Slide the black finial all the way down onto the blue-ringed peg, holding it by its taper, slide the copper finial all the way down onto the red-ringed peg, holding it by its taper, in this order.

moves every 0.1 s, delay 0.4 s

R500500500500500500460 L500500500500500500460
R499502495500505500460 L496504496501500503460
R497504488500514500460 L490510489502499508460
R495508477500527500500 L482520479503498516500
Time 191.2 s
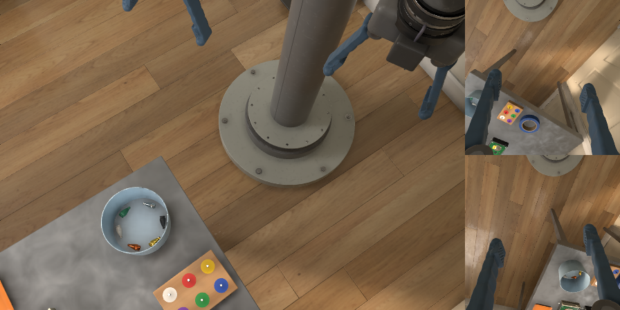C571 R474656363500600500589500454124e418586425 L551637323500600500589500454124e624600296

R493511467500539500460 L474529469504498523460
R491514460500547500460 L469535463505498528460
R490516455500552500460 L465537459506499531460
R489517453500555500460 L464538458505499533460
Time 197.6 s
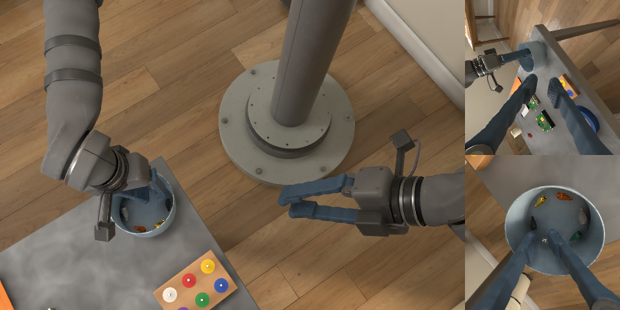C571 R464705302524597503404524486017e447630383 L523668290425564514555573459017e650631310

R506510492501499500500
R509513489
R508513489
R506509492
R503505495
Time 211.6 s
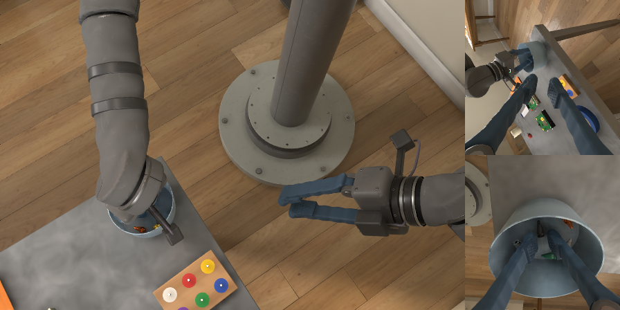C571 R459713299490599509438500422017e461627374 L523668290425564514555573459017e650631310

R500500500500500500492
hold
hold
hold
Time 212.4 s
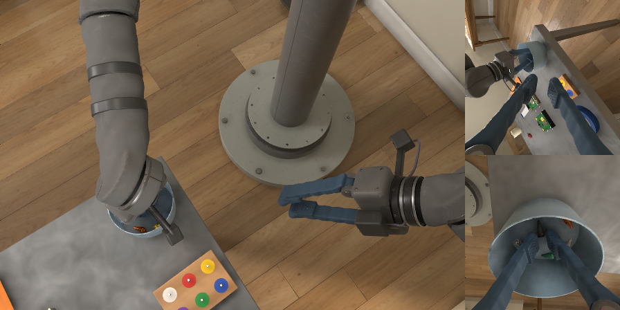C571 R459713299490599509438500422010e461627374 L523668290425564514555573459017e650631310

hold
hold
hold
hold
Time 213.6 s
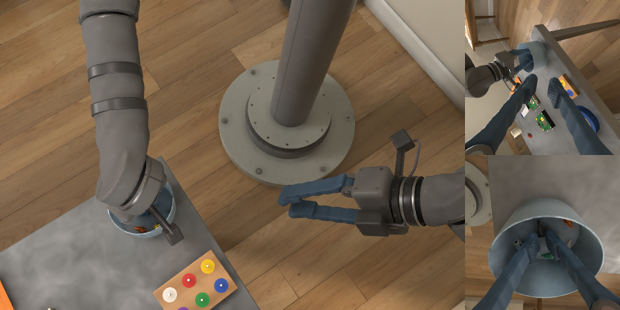C571 R459713299490599509438500422010e461627374 L523668290425564514555573459017e650631310

R500490500 L489499499
R500478500499499499500 L477499497
R500463499496499496500 L460498494
R501455498493499491500 L449497492
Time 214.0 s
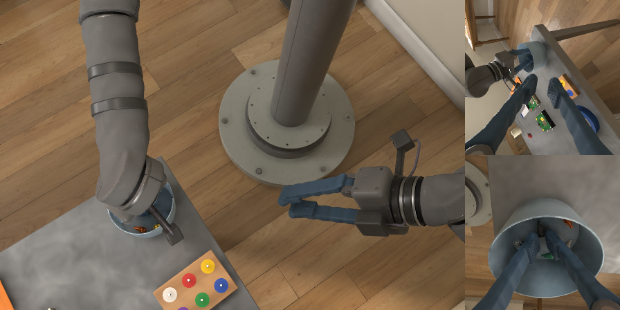C571 R459713299490599509438500422010e461627374 L523668290425564514555573459017e650631310

R502455497487499483500 L441496492
R502459497482498475500 L437496491
R502467497477498469500 L435496491
R502473496474499465500 L435497491
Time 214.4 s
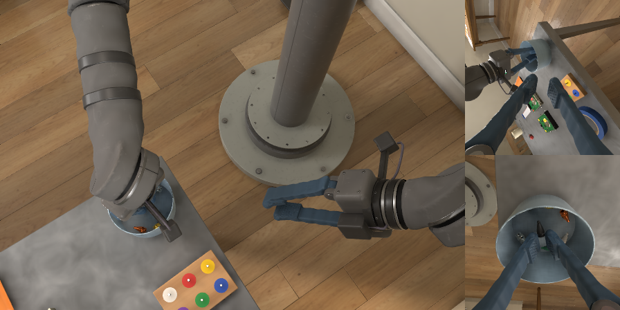C571 R459705298492599506438500421010e457623375 L515667289425564514555573460017e644634307

R502478496473499464500 L437500494
R501481496474500466500 L442503497499499501500
R500485497478500472500 L451509502
R500489498483500478500 L460514506
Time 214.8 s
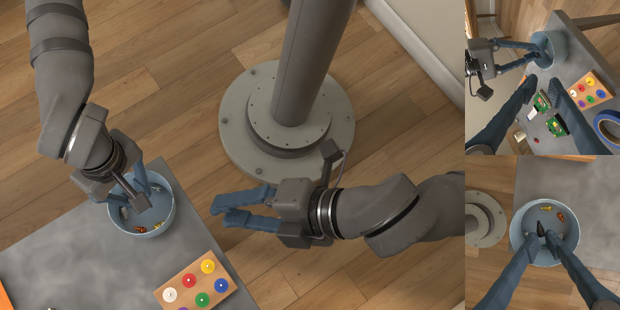C571 R460692297518598487440500420010e441620386 L494666286425565515555573460017e625639300

R500494498489500486500 L468520510
R500497499 L473522513
L479523514
L483519513
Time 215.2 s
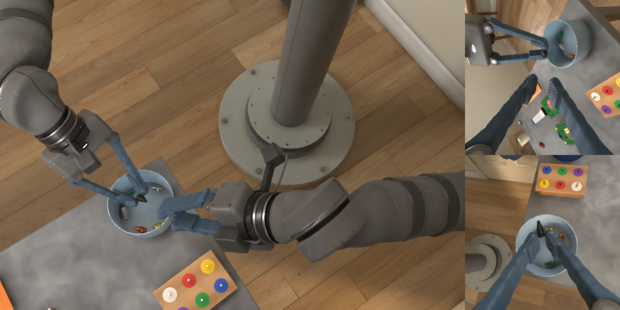C571 R461686296550579463441500419010e429632403 L476667285425564514555573459017e606641297

L489513508
L494506505
hold
hold
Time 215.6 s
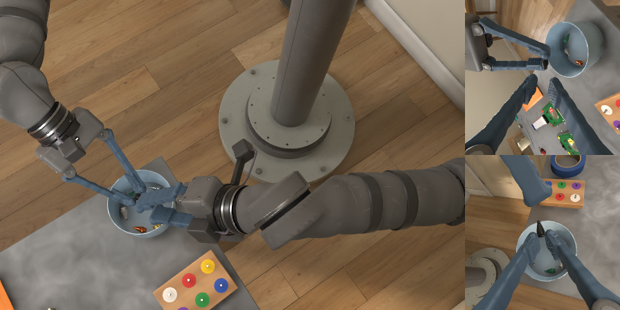C571 R460685296557571458441500419010e428638407 L467674289424564514555573459017e597644298

hold
L498504502
L495508503499500499500
L493511505
L492510506
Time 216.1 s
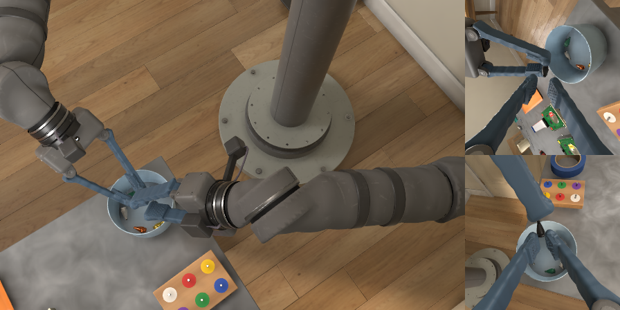C571 R461685296557571458441500419010e428638407 L465677290424564513555573460017e595646299

L492509506
L493508505
L495506503
hold
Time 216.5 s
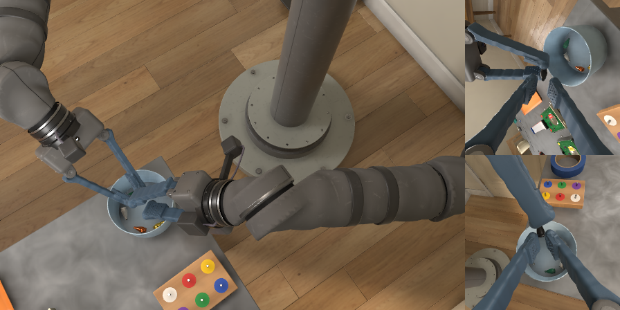C571 R461685296557571458441500419010e428638407 L463679291425565513555572459017e594647299

hold
hold
L500500501500500500492
hold
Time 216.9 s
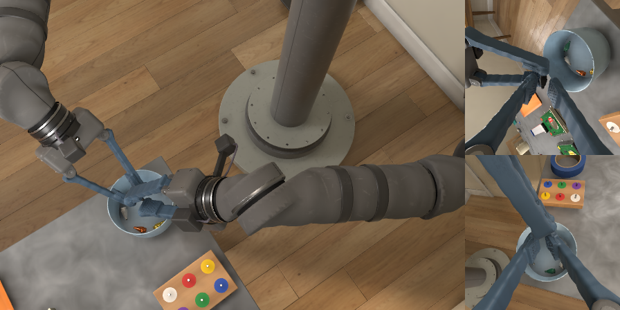C571 R461685296557571458441500419010e428638407 L461681293425565513555572459017e592648300

hold
hold
hold
hold
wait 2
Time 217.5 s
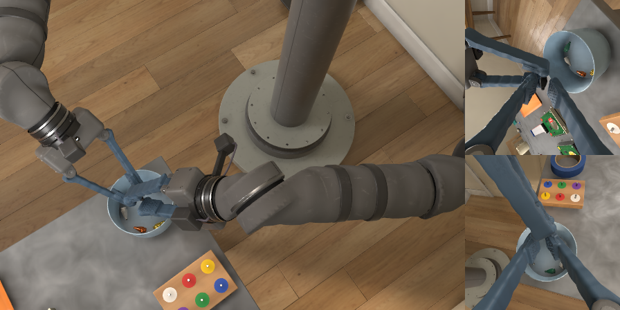C571 R461685296557571458441500419010e428638407 L461682293425565513555572459017e592648300

R500500500500500500512
hold
hold
hold
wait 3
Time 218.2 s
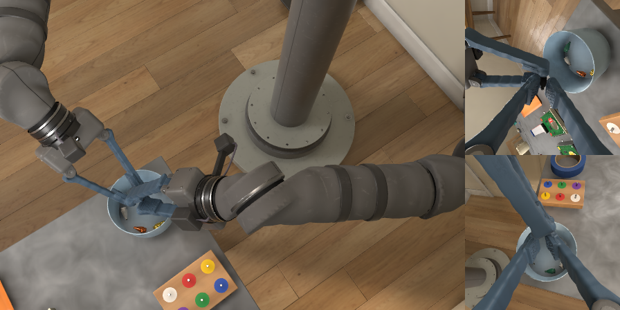C571 R461685296557571458441500419010e428638407 L461682293425565513555572459010e592648300

hold
R491503508500502501495 L507496494499498498500
R483505517501505502500 L514493487498496496500
R476501529505514505500 L524495477495491490500
R475494539509524508500e473492549 L529501471492487484500
R477488545512532511500 L534506466490483479500
R478485548514535511500 L536508463490481476500
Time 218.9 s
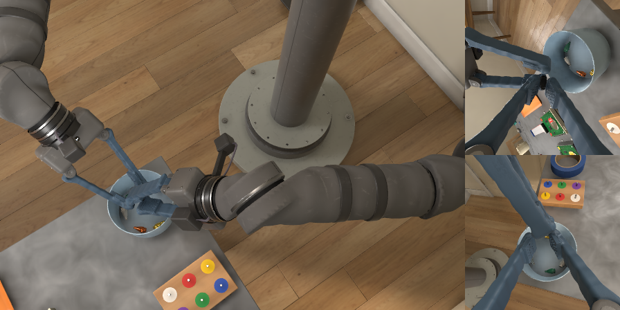C571 R460685296556571458440500420022e427638407 L462681293425565512556572459010e592648300

R478484548516536510500 L537508461490480475500
R478484548517537508500 L537508461491479474500e482467493
R478484548518537506500 L537508461491479473500e476468495
R478485549519538504500 L537509462492478473500
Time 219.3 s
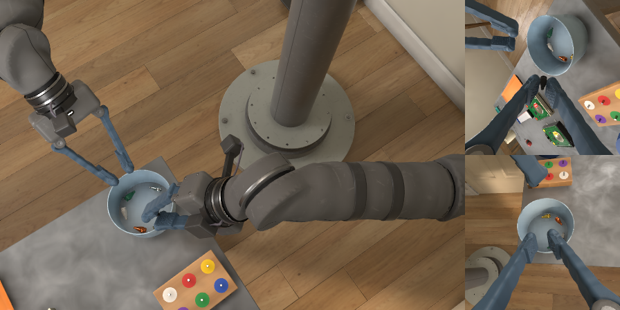C571 R452685307541578453424500435017e420636421 L470681285435576499570560462010e595641296

R478485549520538502500 L537510462493478473500
R478484549520538500500 L535513466495479475500
R479484549520537498500 L528521473496484480500e470480503
R479484549520537497500 L519530482497489486500
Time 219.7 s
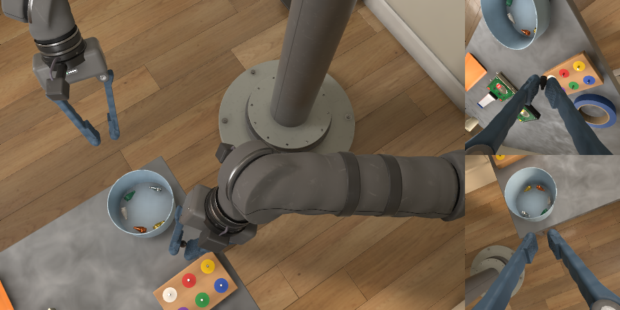C571 R445679323513589456405500470017e414627432 L482684273460589478591534475010e591630294

R480484548519536495500 L510535490
R481484545518535494500 L504535496
R485487538515529493500 L502531499500499499500
R489490529512522494500 L500525500
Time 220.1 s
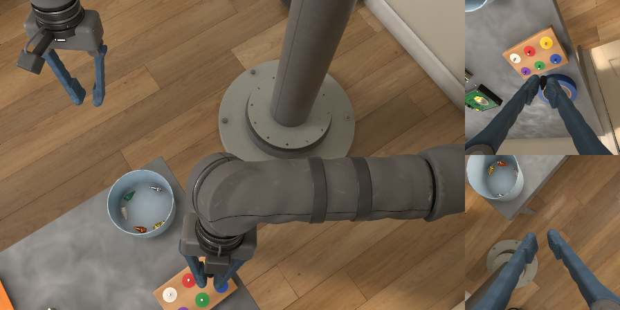C571 R438674339497596474401501512017e412618435 L494688261492594467600507496010e581622294

R494494517507513496500 L500516500
R497497509504507498500
R499499503
hold
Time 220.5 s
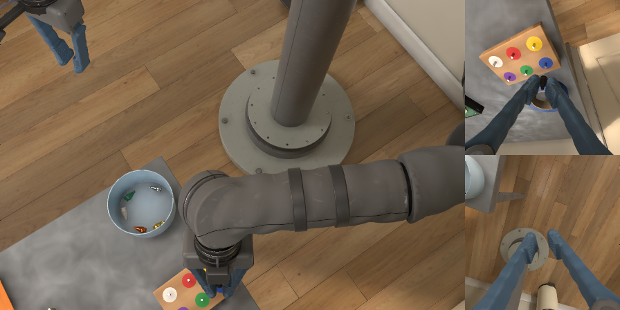C571 R432670354497600493413500549017e411612438 L496699259500594466600500501010e577624295

hold
hold
L501502500
L501503500
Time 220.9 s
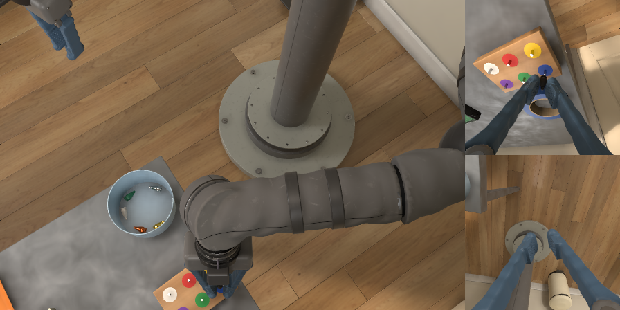C571 R430668358500600500419500559017e411611439 L496703259500594466600500501010e577627296

L502504500
L501503500
L500503500
L500504500
L500505500
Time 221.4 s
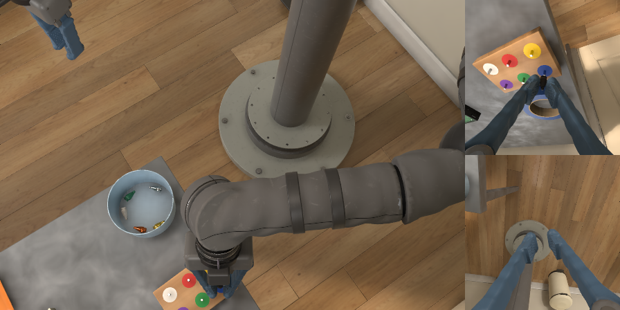C571 R430668358500600500419500559017e411611439 L496704259500594466600500501010e577627296

L500506500
L500506500
L500507501
L500506500
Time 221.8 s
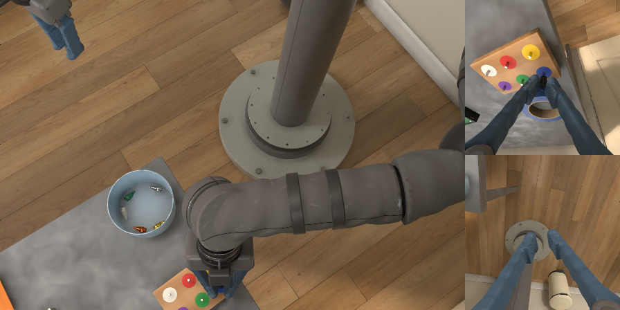C571 R430668358500600500419500559017e411611439 L497705259500594466600500501010e577627296

L500505500
L500503500
L500500500
hold
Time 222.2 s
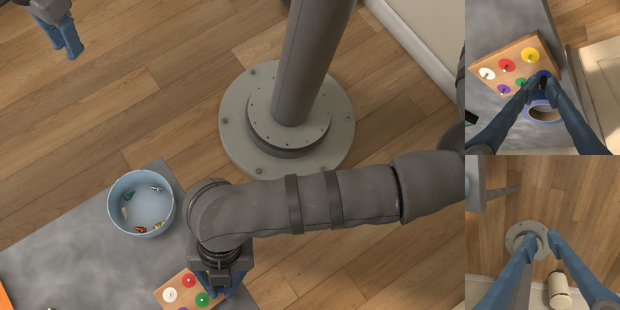C571 R430668358500600500419500559017e411611439 L497707259500594466600500501010e577628296

hold
hold
hold
hold
L500500500500500500513
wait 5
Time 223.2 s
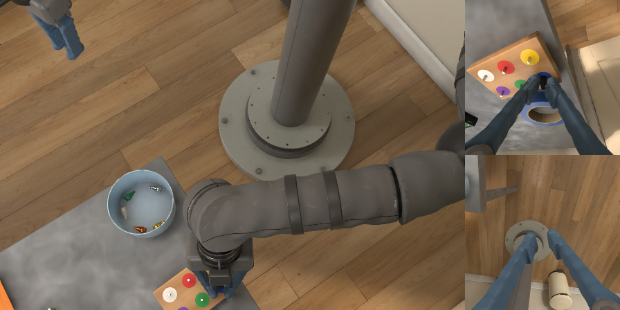C571 R430668358500600500419500559017e411611439 L497708259500594466600500501010e577629296

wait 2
R503502493500504499500 L500489500
R507504484499509499500 L500476500
R512506472498515498500 L500460500
R517508463497520497500 L501450501500500500494
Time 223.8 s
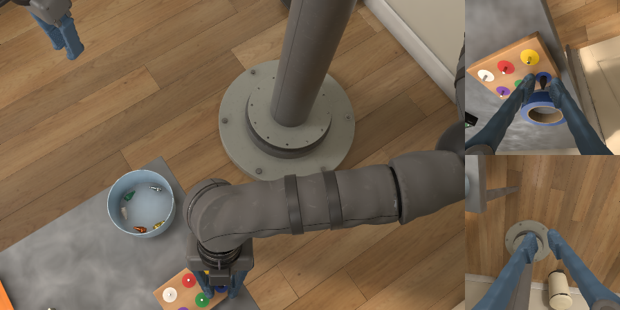C571 R430668358500600500419500559017e411611439 L497708259500594466600500501023e577629296

R520511456496525497500 L504443506501504504500
R522512450496528497500 L509443513502508509500
R523513448495529497500 L518452524504514516500
R524512446495529497500 L524464533505519523500e589508495
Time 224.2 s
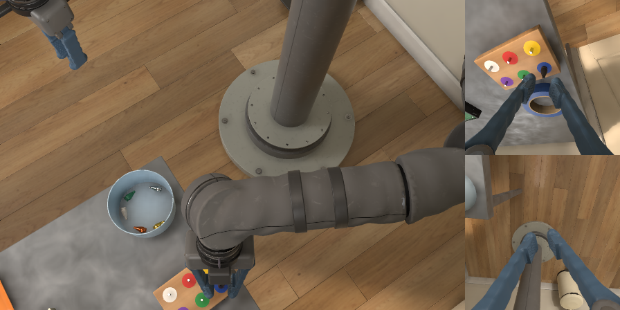C571 R432669352501600499426502568017e412612435 L497700259500594466600501501023e578625295

R524512447494530498500 L528474540507522527500
R524512446494530499500 L530478542508523529500
R524512446494530499500 L531479543510524529500
R523513446494530499500 L531479543511524529500
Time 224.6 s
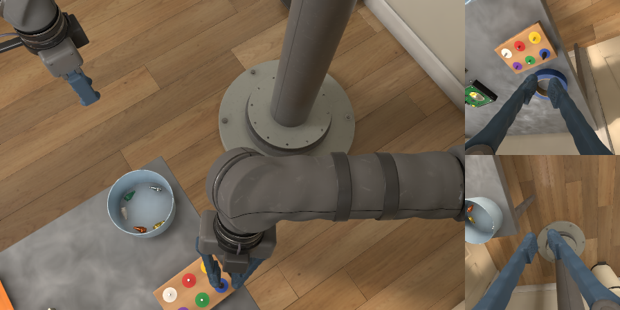C571 R439673337504600494450507587017e416618423 L500682263486594468599512491017e589617292

R523513446493530500500 L530480542512523528500
R523513447493530501500e531510461 L528481539512521527500
R523515447493529501500e532503461 L523483532510517522500
R522518450494527501500e533501463 L517487524508512517500
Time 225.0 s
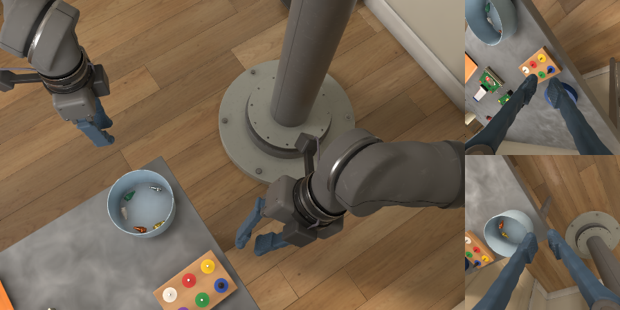C571 R447677319503599487482513598017e423624409 L509675277451586484585543470017e620623295

R517525460495522501500e529504470 L510492514506507511500
R511529472496516501500e522505480
R506529485e512507490
R502524493498504501500
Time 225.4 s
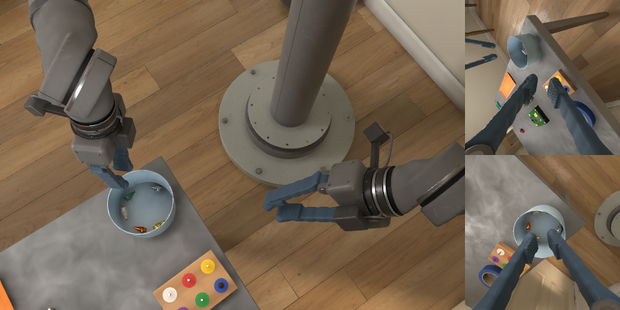C571 R455682302497598480515520597017e433627396 L518669289429570507562567459017e644625304

R500515498 L500499500500501500500
R500507500
hold
L500500500
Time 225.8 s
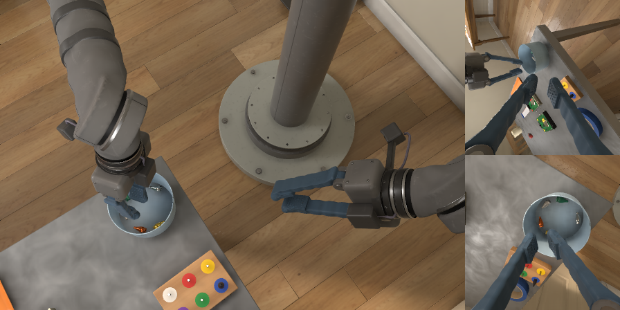C571 R459690292493597478532523592017e441628388 L520668292424564513555573460017e649625308

hold
R500500500
R500505499500499500500
R499513497500498500500
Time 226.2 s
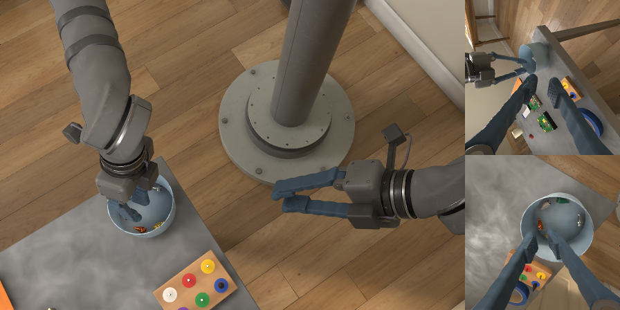C571 R459693292492597477532524591017e441630388 L520668292425564513555573459017e649625308

R498522496500497500500
R497529494500496500500
R497531494500496500500
R497529495
R499525496
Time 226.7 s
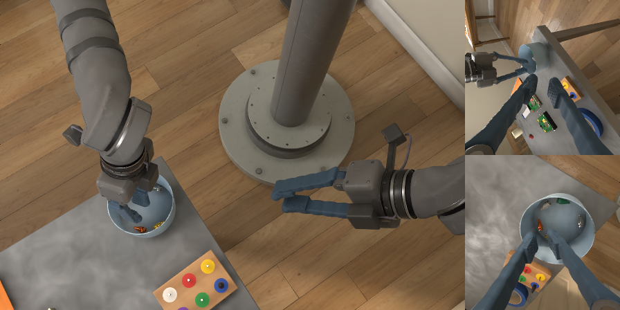C571 R459695292492597477531524592017e442631388 L520668292425564513555573459017e649625307

R499521497
R499516497
hold
hold
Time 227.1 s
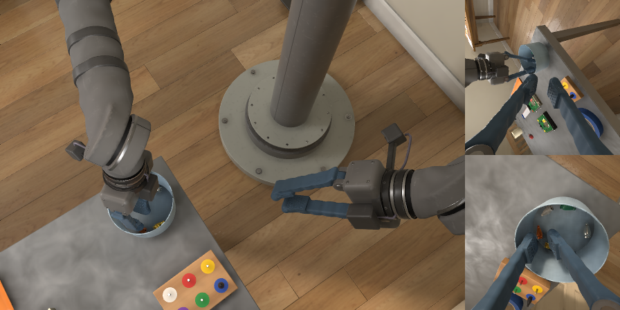C571 R458705290494597477528524593017e445636387 L520668292425564513555573459017e649625308

hold
hold
R500501500
R500502500
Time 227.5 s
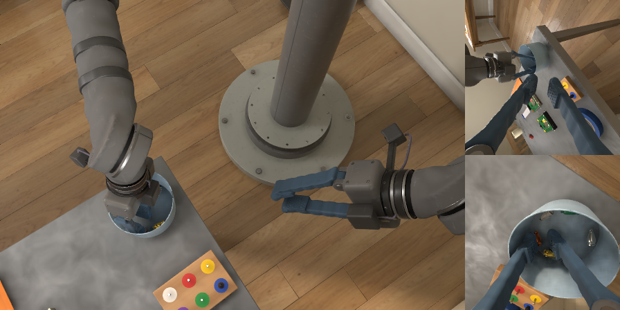C571 R457710289493597477527524593017e447639386 L520668292425564513555573459017e649625308

R500503500
R500503500
R500503500
R500503500500500501500
R500503500
R500500500500500500500
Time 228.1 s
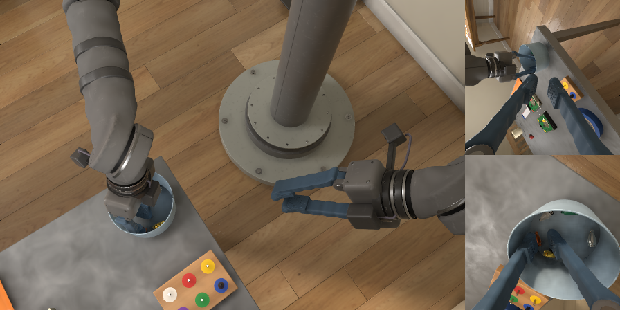C571 R458710289493597477527524593017e447639386 L520668292425564513555573459017e649625307

hold
hold
hold
hold
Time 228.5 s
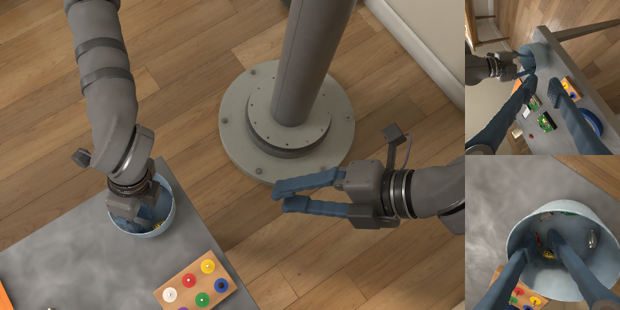C571 R458711289493597476527525593017e447639386 L520668292425564513555573459017e649625307

hold
hold
R501501501502500500500
R501501503503500500500
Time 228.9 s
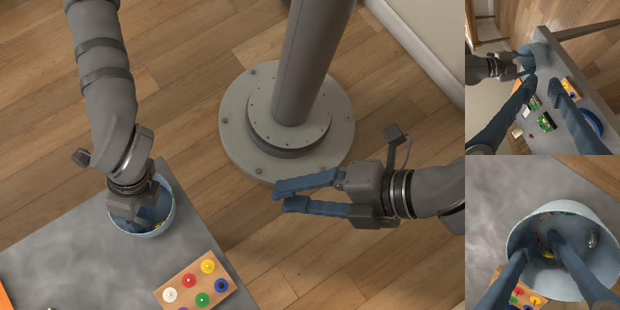C571 R458711289493597476527525593017e447639386 L520668292425564513555573459017e649625307

R502501505506500499500
R501501506507500498500
R501501507509500497500
R501501507509500497500
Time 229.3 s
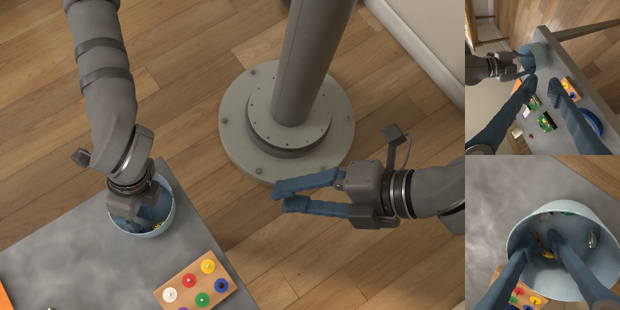C571 R458711289493597477527524593017e447639386 L520668292425564513555573459017e649625307

R502501508509500498500
R502500507508500498500
R502499505
R501498503
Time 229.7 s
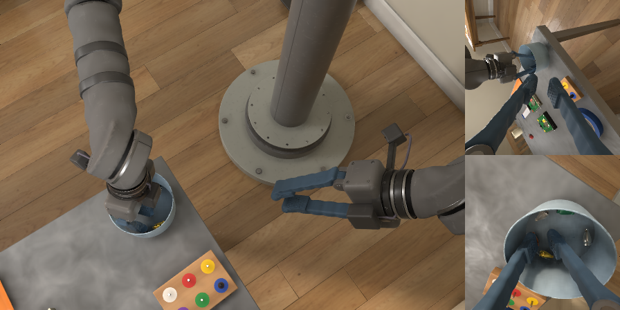C571 R458711291495598483528517595017e449637384 L520668292425564513555573459017e649625307

R499496498497500501500
R497495492491500503500
R496497489487500504500
R496500488486500504500
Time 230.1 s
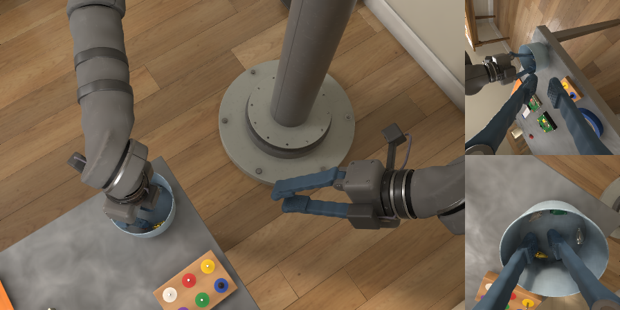C571 R459710293497600492528508596017e453635381 L520668292425564513555573459017e649625308

hold
R499500495
hold
R500500499499500500500
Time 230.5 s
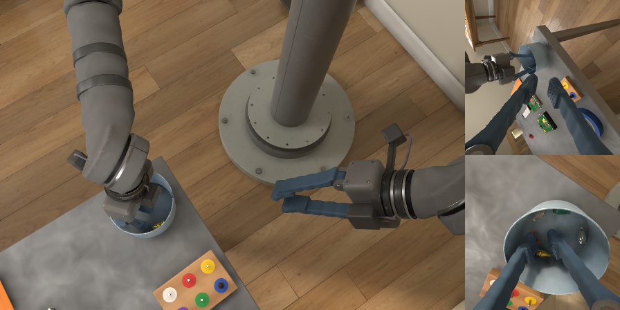C571 R458709291495599486528515595017e450636383 L520668292425564513555573459017e649625307

hold
hold
hold
hold
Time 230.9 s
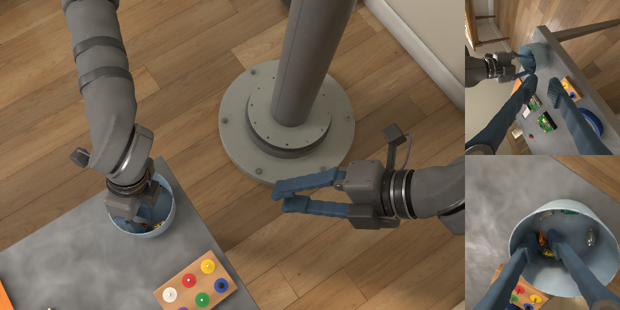C571 R457709289493597477527524593017e447638386 L520668292425564513555573459017e649625308

hold
hold
hold
hold
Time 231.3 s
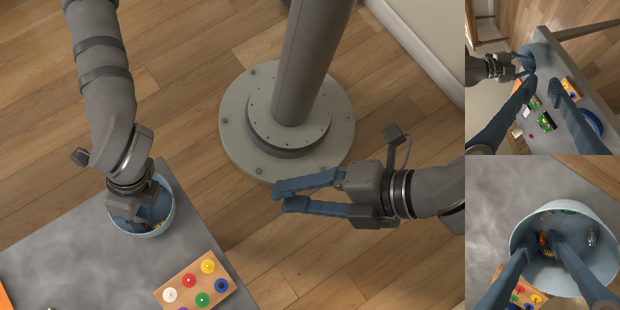C571 R457709289493597477527524593017e447638386 L520668292425564513555573459017e649625308

hold
hold
hold
hold
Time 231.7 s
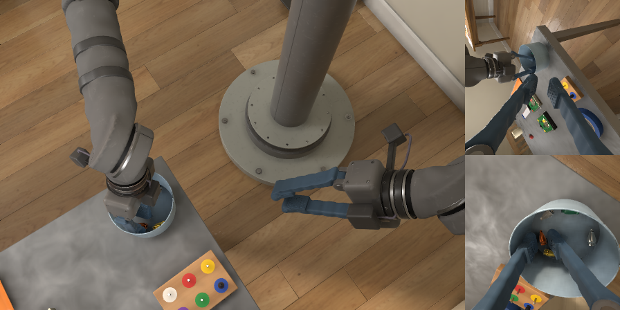C571 R457709289493597477527524593017e447638386 L520668292425564513555573459017e649625307

hold
hold
hold
hold
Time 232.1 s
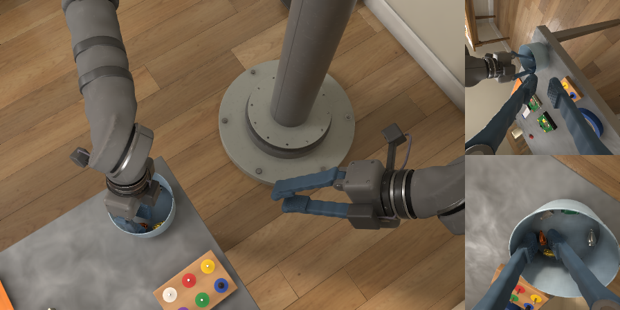C571 R457709289493597477527524593017e447638386 L520668292425564513555573459017e649625307

R501501501500499500500
R502502502500497500500
R503503504500495500500
R502503504500495500500
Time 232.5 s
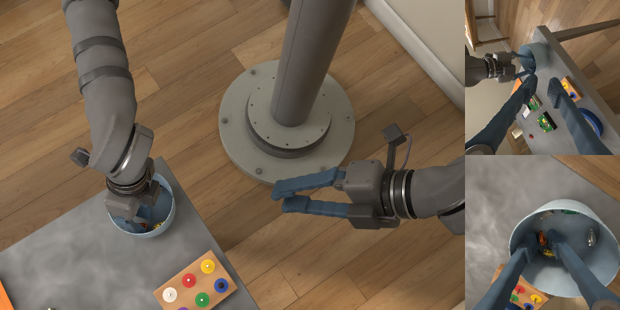C571 R457709289493597477527524593017e447638386 L520668292425564513555573459017e649625308

R501503502
R500503501
R500503500
R500503500
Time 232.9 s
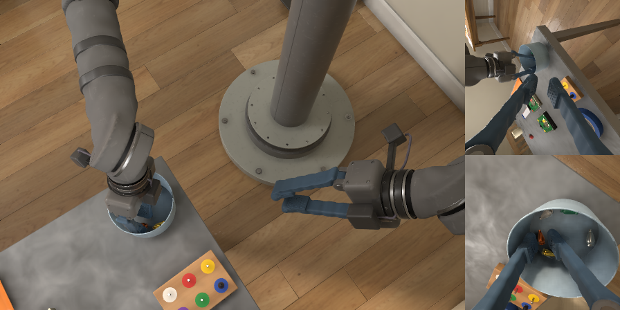C571 R458710290494597477525524594017e446638386 L520668292425564513555573459017e649625308

R500503500
R500503500
hold
R500500500
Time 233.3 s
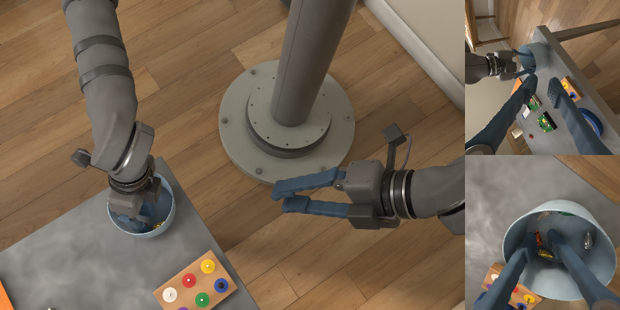C571 R458711290494597477522524595017e446639387 L520668292425564513555573459017e649625308

hold
hold
hold
hold
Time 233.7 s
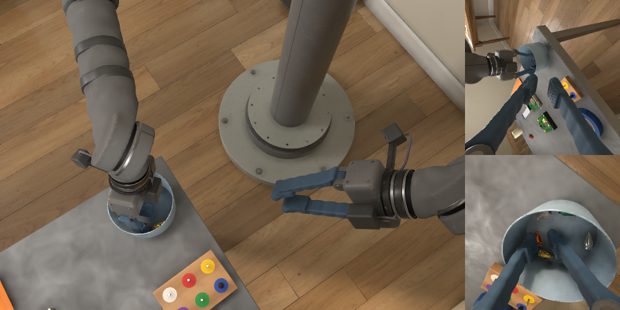C571 R458711290494597476522524594017e446639387 L520668292425564513555573459017e649625307

hold
R500500502501500499500
R501501504503500499500
R501500506505500499500
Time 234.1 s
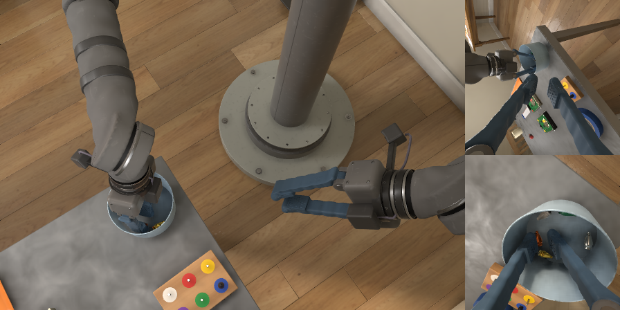C571 R458711290494597476522524594017e446639387 L520668292425564513555573459017e649625307

R502500508507500499500
R502501510509500498500
R503501510509500498500
R503501510509500498500
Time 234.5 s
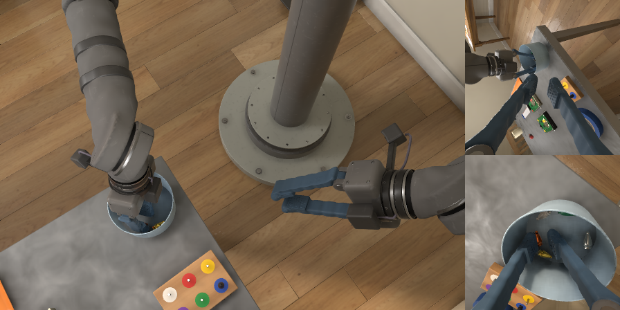C571 R459711291495597477522523595017e446639387 L520668292425564513555573459017e649625307

R502501509508500498500
R501501507506500498500
R501499503503500499500
R500498497497500501500
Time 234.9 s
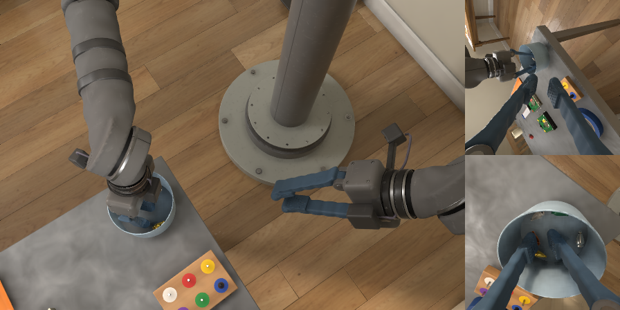C571 R459711293496599485522515596017e448637385 L520668292425564513555573459017e649625308

R498497490492500502500
R497498486487500503500
R497499485486500503500
R498500489
